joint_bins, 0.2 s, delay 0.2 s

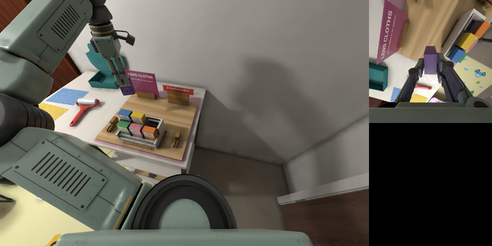R joints -72 112 71 80 71 111 63, 690 246 233, 1 1 -100, -98 -20 -1, 27. Torso joints 577. Base. Camera 232 0 501, 63 0 -78, 0 -100 0

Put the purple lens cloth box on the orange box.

115 126 110 160 115 129 128 54 128 128 128 128
